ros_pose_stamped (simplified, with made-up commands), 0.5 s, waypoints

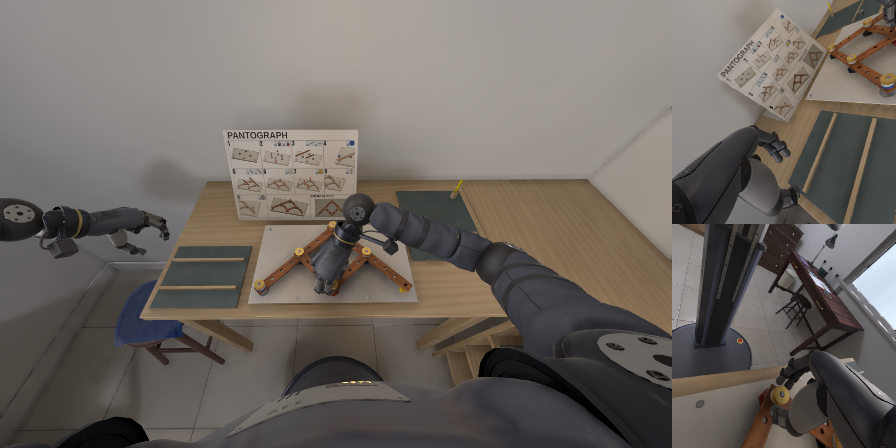R 359 -40 70, 0 0 -100, -65 76 0, 29, tips 15 25 124, 24 68 125, 6 69 125, -10 40 66, -21 39 59. L 502 412 151, 0 0 -100, -74 68 0, 41, tips 15 -19 124, 24 -75 125, 6 -75 125, -10 -40 65, -21 -39 59. Base. Head -9 53. Camera 124 -11 640, 60 -9 -80, -15 -99 0
right_pose: {position: {x: 0.3591, y: -0.0403, z: 0.0695}, orientation: {x: -0.346, y: 0.938, z: -0.001, w: 0.000}}
right_gripper: {position: 0.0285}
right_thumb: {thumb_x: 0.0146, thumb_y: 0.0250, thumb_z: 0.1238}
right_index: {index_x: 0.0239, index_y: 0.0683, index_z: 0.1255}
right_middle: {middle_x: 0.0061, middle_y: 0.0687, middle_z: 0.1249}
right_ring: {ring_x: -0.0099, ring_y: 0.0404, ring_z: 0.0656}
right_little: {little_x: -0.0215, little_y: 0.0393, little_z: 0.0591}
left_pose: {position: {x: 0.5018, y: 0.4123, z: 0.1511}, orientation: {x: 0.403, y: -0.915, z: 0.002, w: 0.000}}
left_gripper: {position: 0.0411}
left_thumb: {thumb_x: 0.0149, thumb_y: -0.0189, thumb_z: 0.1239}
left_index: {index_x: 0.0238, index_y: -0.0751, index_z: 0.1253}
left_middle: {middle_x: 0.0064, middle_y: -0.0749, middle_z: 0.1252}
left_ring: {ring_x: -0.0095, ring_y: -0.0403, ring_z: 0.0655}
left_little: {little_x: -0.0210, little_y: -0.0388, little_z: 0.0594}
base: {forward: 0.0000, left: 0.0000, turn_left: 0.000}
head: {pan: -0.149, tilt: 0.921}

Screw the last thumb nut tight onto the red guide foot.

right_pose: {position: {x: 0.3607, y: -0.0392, z: 0.0697}, orientation: {x: -0.668, y: 0.744, z: -0.001, w: -0.002}}
right_gripper: {position: 0.0046}
right_thumb: {thumb_x: 0.0173, thumb_y: 0.0459, thumb_z: 0.1186}
right_index: {index_x: 0.0228, index_y: 0.0569, index_z: 0.1227}
right_middle: {middle_x: 0.0061, middle_y: 0.0593, middle_z: 0.1217}
right_ring: {ring_x: -0.0099, ring_y: 0.0403, ring_z: 0.0639}
right_little: {little_x: -0.0206, little_y: 0.0393, little_z: 0.0576}
left_pose: {position: {x: 0.5017, y: 0.4126, z: 0.1510}, orientation: {x: 0.403, y: -0.915, z: 0.002, w: 0.001}}
left_gripper: {position: 0.0414}
left_thumb: {thumb_x: 0.0150, thumb_y: -0.0187, thumb_z: 0.1239}
left_index: {index_x: 0.0238, index_y: -0.0754, index_z: 0.1252}
left_middle: {middle_x: 0.0064, middle_y: -0.0750, middle_z: 0.1251}
left_ring: {ring_x: -0.0096, ring_y: -0.0403, ring_z: 0.0652}
left_little: {little_x: -0.0214, little_y: -0.0395, little_z: 0.0587}
